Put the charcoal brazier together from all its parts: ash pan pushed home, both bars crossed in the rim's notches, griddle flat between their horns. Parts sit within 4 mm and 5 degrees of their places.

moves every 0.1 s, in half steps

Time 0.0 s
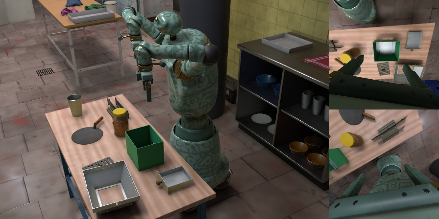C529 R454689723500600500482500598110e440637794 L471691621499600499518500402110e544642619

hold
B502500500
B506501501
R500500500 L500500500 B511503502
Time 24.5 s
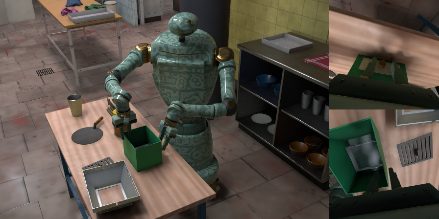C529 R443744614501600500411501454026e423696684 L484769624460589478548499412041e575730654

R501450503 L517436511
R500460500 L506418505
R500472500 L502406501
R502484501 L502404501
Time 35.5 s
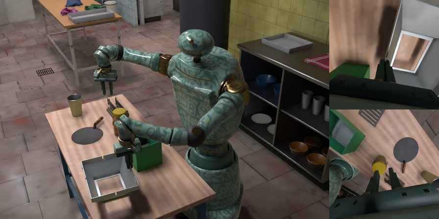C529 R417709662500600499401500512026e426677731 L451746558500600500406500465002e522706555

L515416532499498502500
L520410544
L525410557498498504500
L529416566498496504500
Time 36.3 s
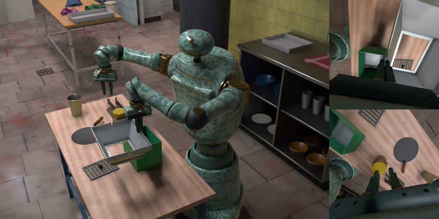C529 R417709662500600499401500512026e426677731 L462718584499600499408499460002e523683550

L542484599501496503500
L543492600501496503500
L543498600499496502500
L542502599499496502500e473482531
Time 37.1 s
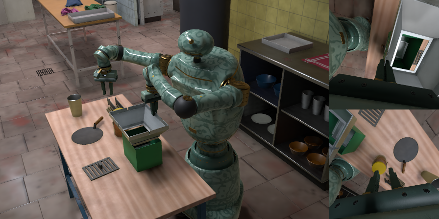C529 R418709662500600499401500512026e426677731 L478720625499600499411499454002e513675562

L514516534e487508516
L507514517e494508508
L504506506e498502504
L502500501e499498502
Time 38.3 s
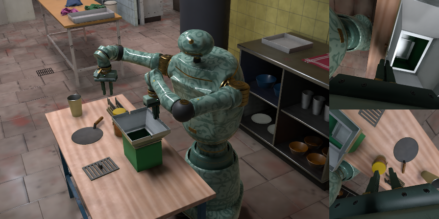C529 R417709662500600499401500512026e426677731 L479728628499600500411499453002e511681564

L502514501
L502506501
hold
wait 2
L502498501
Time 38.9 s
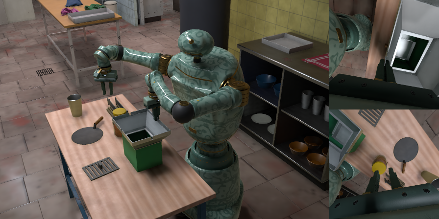C529 R418709662500600499401500512026e426677731 L480730629499600499412499453002e511682564

hold
hold
hold
R501500494500508500500 L500500500500500500522
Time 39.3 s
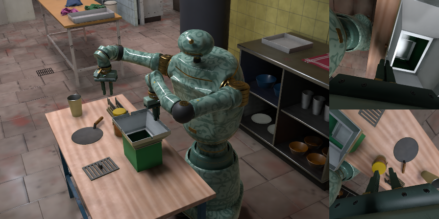C529 R418709662500600499401500513026e426677731 L480730629499600500411499453004e511682564

R499502484500518500500 L500498500
R497506470500532500500 L501486498
R497508458500544500500 L501472498
R495510448500554500500 L502456496
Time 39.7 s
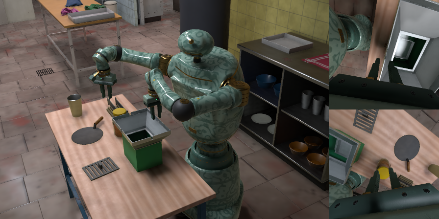C529 R417711655501600500408501539026e424675726 L480726628499600500411499453024e511680564

R494512441500562500509 L505444489
R493516438499564502500 L517446466
R494516436499566502500 L531458439e545476451
R494518436499566502500 L542470418501500498500e559494436
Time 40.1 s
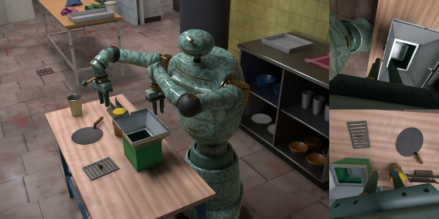C529 R415714641500600500437500577035e421673714 L484715619499600500411499453024e517672558

R494520436499566502500 L546480404
R494526436498566499500 L549486399
R494530436498566499500 L551488398
R493536438499564502500 L551490398e598510440
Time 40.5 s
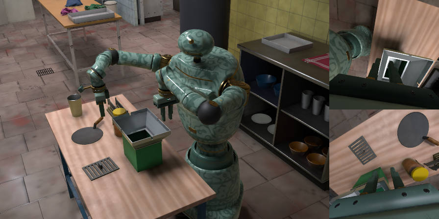C529 R413720628501600500481500598035e420671701 L494712597499600500412499453024e535672542

R493538438499564502500 L551492400e598516449
R494544436499566502500 L549494399e600516457
R493548438497566501500 L550494397e603518465
R493554438497566501500 L551494398e606516473
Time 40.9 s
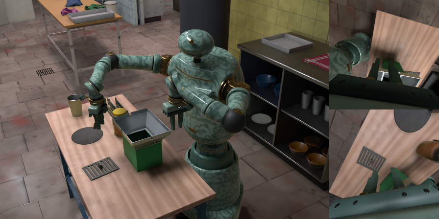C529 R412730614500600500529500596035e421673688 L505711575499600500412499453024e557676533

R494560436499566502500 L551494398501500498500e607502484
R494570436500566500500 L550494397
R493578438497564501500 L549496399
R493586447497556501500 L546496404e581502503
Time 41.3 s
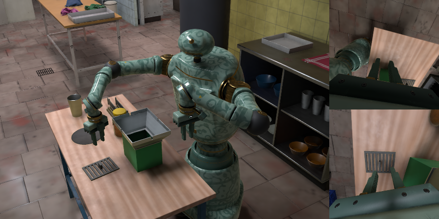C529 R410746601501600500570499571035e425678673 L515710554499600501412500453024e579677530

R495586457497544501500 L542496412
R498574472499530502500 L537494427
R499560484499516502500 L529496443
R499544493497508501500 L520496461
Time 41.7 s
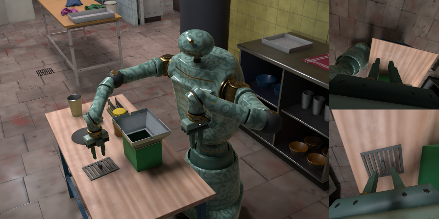C529 R410761595500600500583500556035e428688664 L523709539499600501412500453024e590678532

R499532497 L514498473
R500516500 L506498488
R502504501500500500500
hold
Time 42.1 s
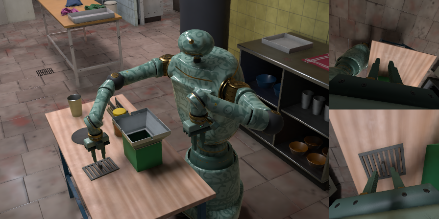C529 R410764595500600500583500555035e429691663 L524709536500600500412500453024e592679532

hold
R500510500
R500524500
R500536500
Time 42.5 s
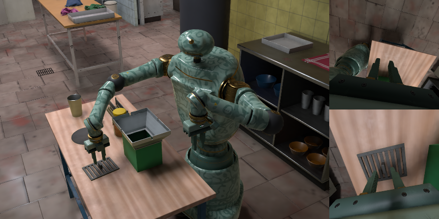C529 R410768595501600500583500555035e429692662 L524709536500600500412500453024e592678532

R501540503
R499534502
R500524500500500500465 L502498501
R500512500
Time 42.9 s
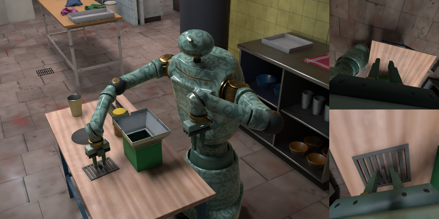C529 R410775595501600500583499555017e431697661 L524709536500600500412500453024e592678532

hold
hold
R502496501
R502484501
R500468500
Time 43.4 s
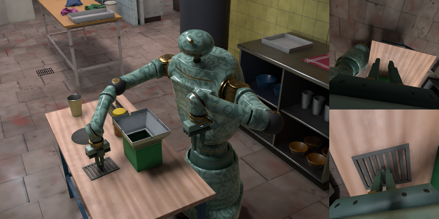C529 R410774595501600500583499555010e430697661 L524709536500600500412500453024e592679532

R502440501
R504414500500498500500
R507394499498494499500
R510388498500494500500
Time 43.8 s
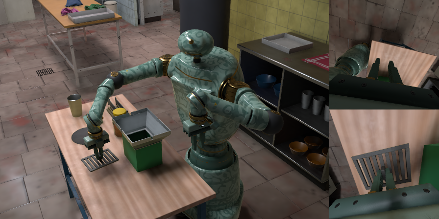C529 R410759595501600499582500557010e428688664 L524709536500600500412500453024e592678532

R513384497500492500500
R515382496500490500500
R518380496500488500500
R520380497500488500500e512436499
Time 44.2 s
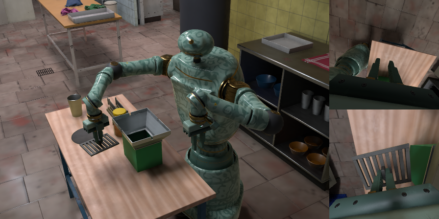C529 R413735594501600500578499563010e428675665 L524709536500600500412500453024e592678532

R525382495500484500500e518432496
R530384495500480500500
R540388496500472500500
R550394494497466501500
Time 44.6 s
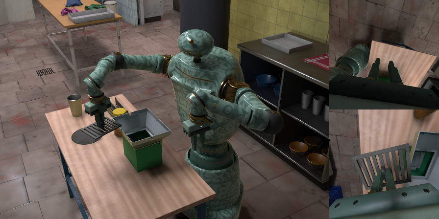C529 R419711593501600500568499574010e432662665 L524709536500600500412500453024e592678532

R562414498497456501500
R571436502500450500500
R573466510500446500500
R573488515500446500500
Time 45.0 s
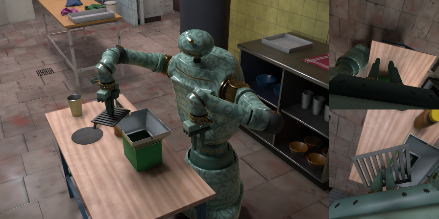C529 R433699594500600499538501593010e434655666 L524709536500600500412500453024e592678532

R571506523501446498500
R568520530501444498500
R564536537500444500500
R563548543500446500500
